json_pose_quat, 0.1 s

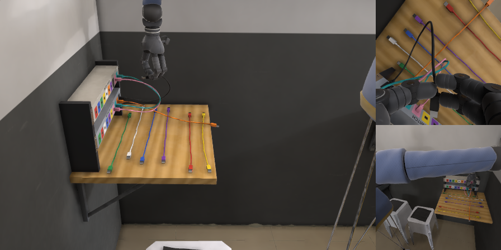R 744 -721 1087, 4 -2 -100, -64 77 -4, 0, tips 0 -14 159, 15 4 159, -15 12 161. Base. Camera 593 594 1557, 0 -88 -47, -100 -1 1
{"arm": {"position": [0.744, -0.721, 1.087], "rotation": [0.014, -0.341, 0.940, -0.016], "gripper": 0.000, "thumb": [0.000, -0.014, 0.159], "index": [0.015, 0.004, 0.159], "middle": [-0.015, 0.012, 0.161]}, "base": [0.000, 0.000, 0.000]}

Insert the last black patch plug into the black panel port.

{"arm": {"position": [0.779, -0.718, 1.086], "rotation": [0.017, -0.213, 0.977, -0.012], "thumb": [0.000, -0.008, 0.155], "index": [0.015, 0.000, 0.157], "middle": [-0.015, 0.004, 0.157]}}
